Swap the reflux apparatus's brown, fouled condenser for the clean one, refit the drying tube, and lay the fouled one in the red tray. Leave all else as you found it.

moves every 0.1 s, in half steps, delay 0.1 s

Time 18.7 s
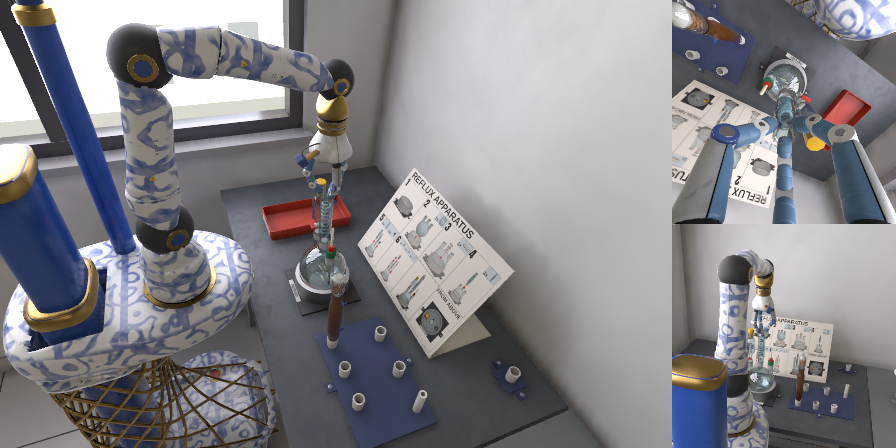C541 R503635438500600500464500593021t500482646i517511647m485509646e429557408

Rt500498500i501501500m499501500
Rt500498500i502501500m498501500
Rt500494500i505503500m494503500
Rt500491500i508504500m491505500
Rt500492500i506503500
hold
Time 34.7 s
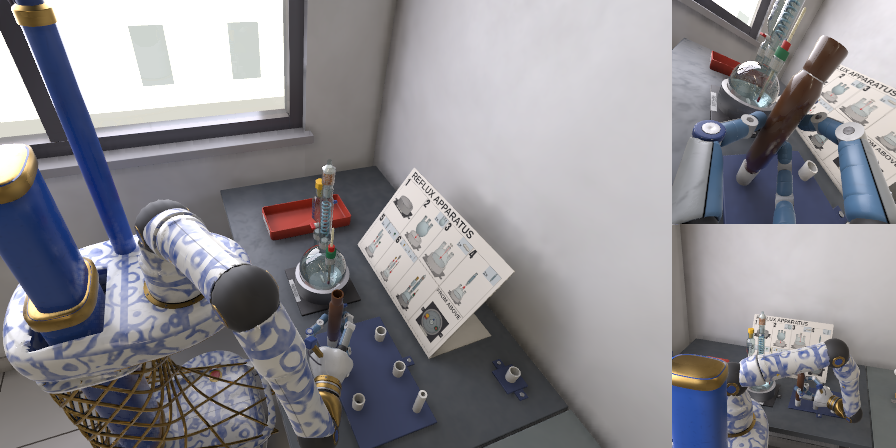C541 R513692389515500599599500485037t500470646i520513645m479513645e474618344

R500476500m504494498
R500460500i497493498
R500446500
R499430502495502503500
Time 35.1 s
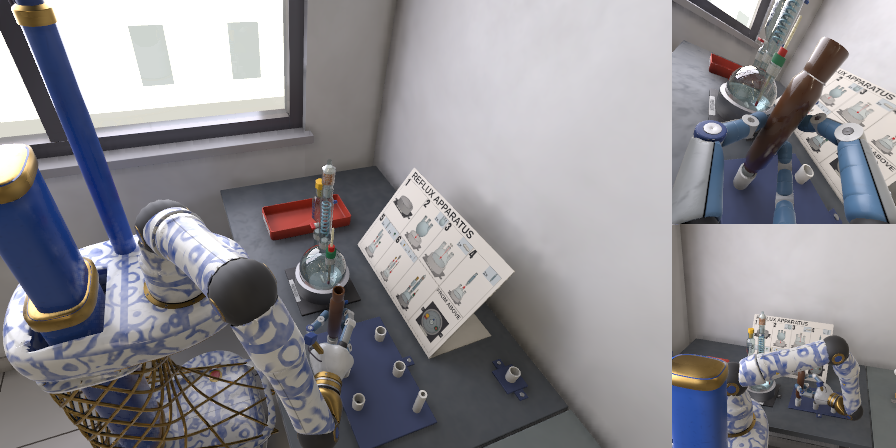C541 R514686389515500599599500485036t500470646i520514645m480513645e472612346

R499422504490504506500t500509497i497492498m503493498
R497422503481506509500
R497426505472508511500
R498428508467508514500
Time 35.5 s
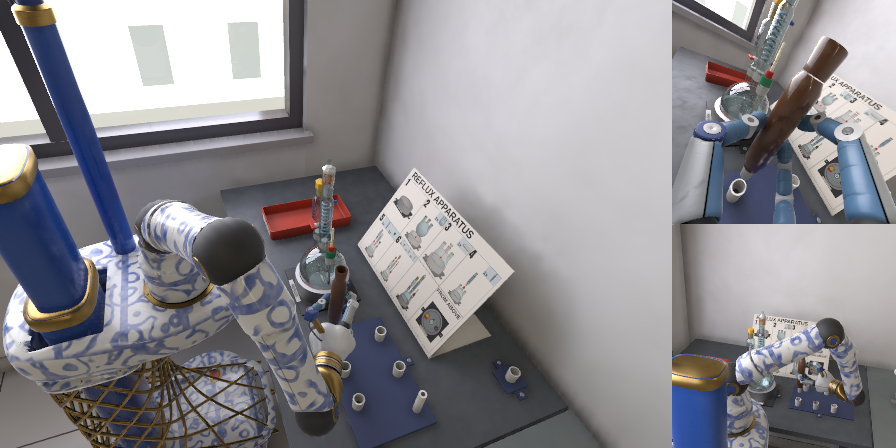C541 R513673389518508598598503482036t500470646i520513645m480513645e468597351

R498430508467508514500i498493498m502493498
R500428506467508514500
R500430508467508514500
R498430508467510516500i499492499m502494499
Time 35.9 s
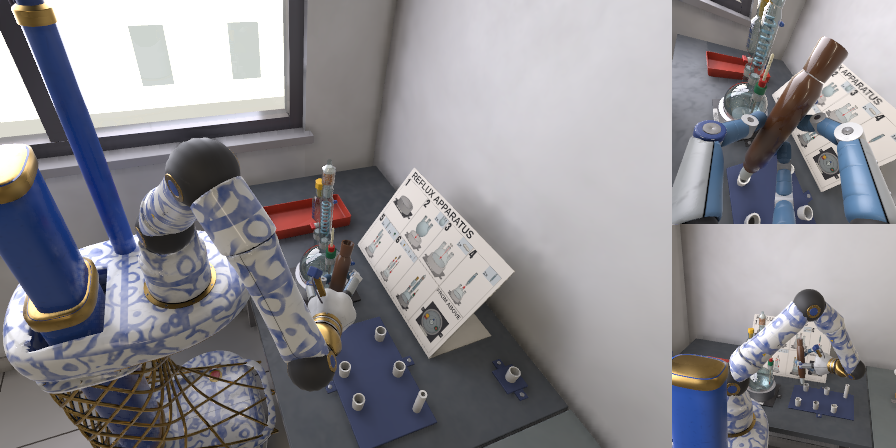C541 R513659391522533592596507475036t500470646i520513645m479512645e458576367

R498428508467510514500
R497428510467508514500
R499428510467508514500
R498430514467510514500m501493498
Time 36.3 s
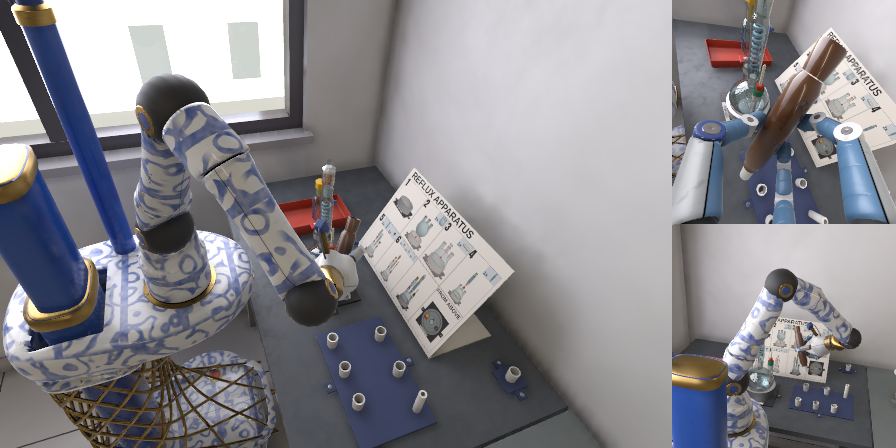C541 R513645392523557579593510466036t500469646i521512646m479512645e446564384

R495432517465510514500
R494436521467508514500
R494438523467508516500
R495442526467510516500
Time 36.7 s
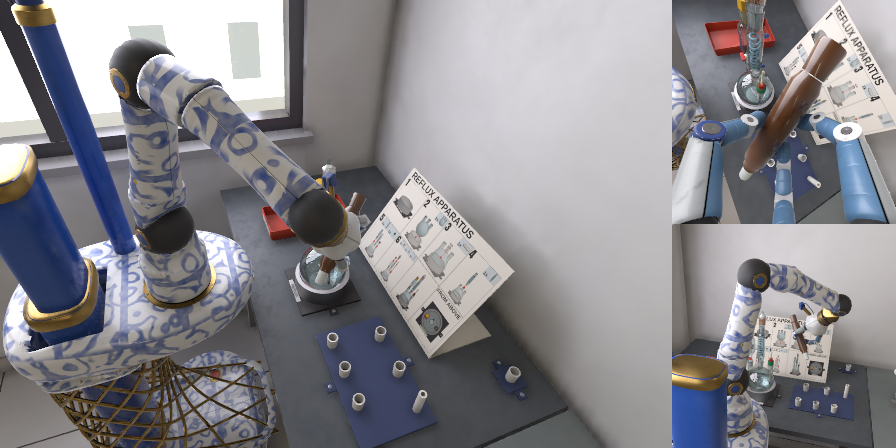C541 R512632395520576561590510457036t500469646i520512646m479512645e433558397

R492442531467510514500
R486436544467510514500
R480428559467508514500
R474428576469508515500
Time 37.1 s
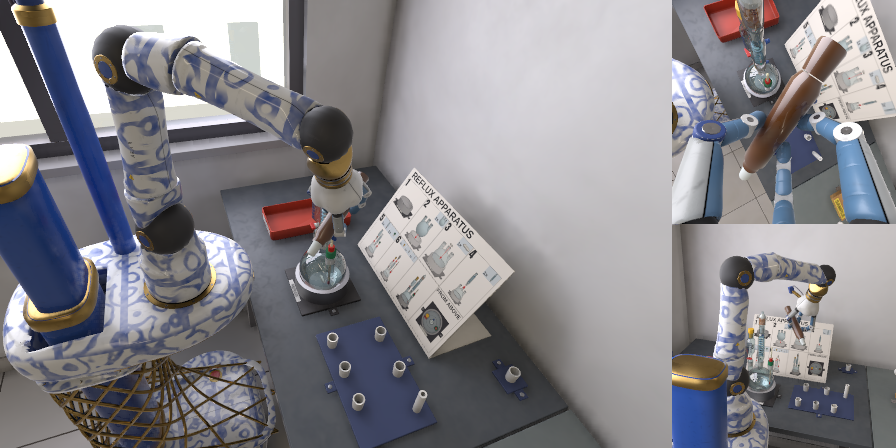C541 R510620401515591540585508448036t500469646i520512646m479512645e424557405

R468434589470510513500
R466446597472510513500
R467456603472508513500
R470472606474510514500
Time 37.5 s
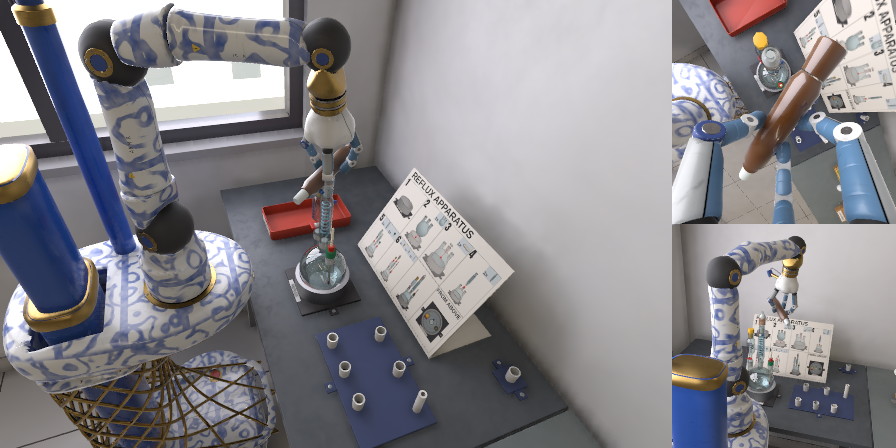C541 R502606420507599514581503441036t500469646i520512646m479511645e418557410

R474486609476512512500
R477504610487518509500
R479518610497524503500
R483532605502528501500
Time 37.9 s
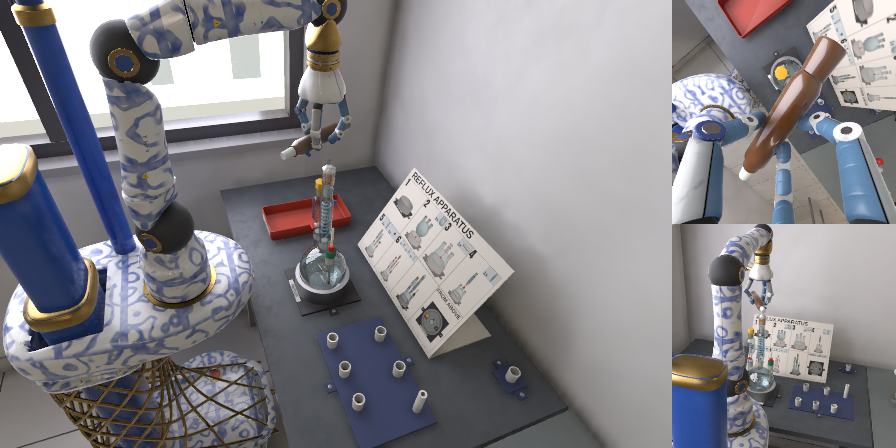C541 R497604443500600499574499432036t500469646i521512646m479511645e424557411

R487540604502528501500
R492550601502528501500
R494554602504526501500
R493558599504526499500
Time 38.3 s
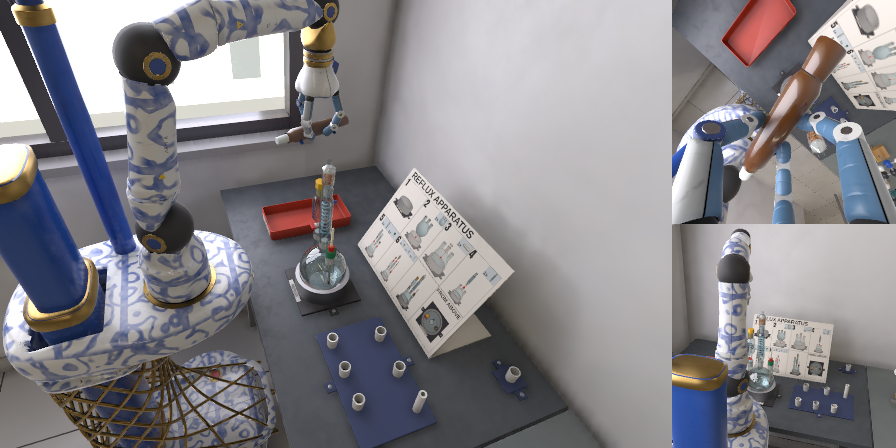C541 R494611461500600498561499421036t500469646i521512646m479511645e431558411

R494562595504528499500e570516516
R493570589502528499500e568520524
R495578581502526501500
R493586573504518501500
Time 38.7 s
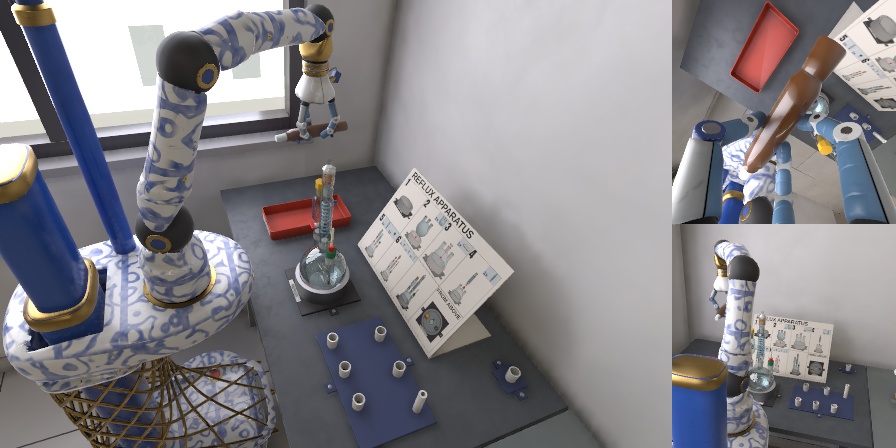C541 R492624481500600499544499410036t500469646i521512646m479511645e446561415

R496594563504510501500
R495600552
R495606544
R495608534502500499500
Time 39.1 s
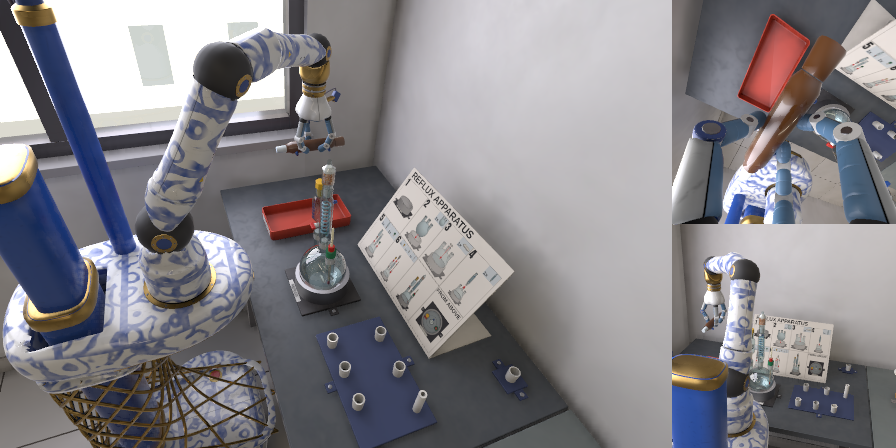C541 R491646496499600499536500407036t500469647i521512646m479511645e458568425

R497610528e539532531
R496612524t500511496i499493498m500494499e541536532
R497614520e540538535
R498614516e535540538
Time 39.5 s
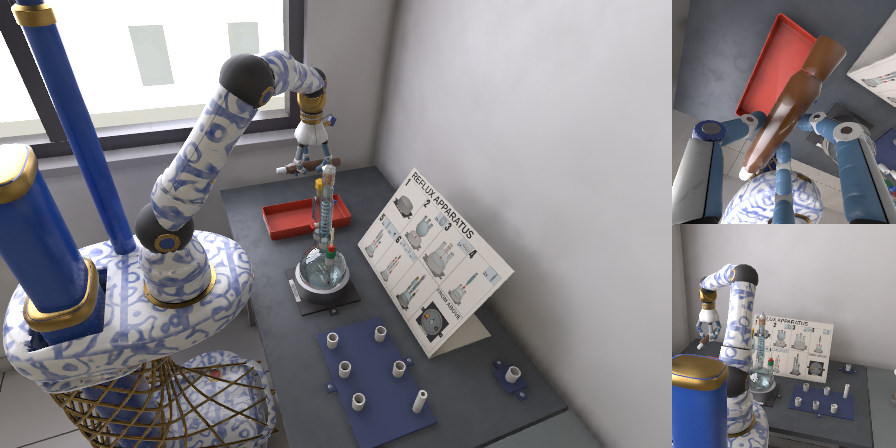C541 R490665502500600500536500407036t500469646i521512646m479511645e465573430

R499614512e534542538
R500608506e530544535
R500602500e527542532
R501580496e520534526
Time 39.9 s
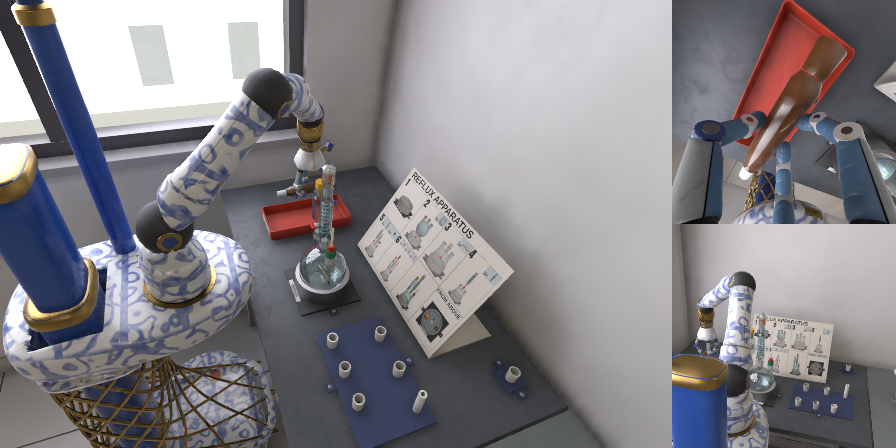C541 R489688505500600500536500407036t500469646i521512645m479511645e472583439

R501556496e514524518
R501528496
hold
R501500496
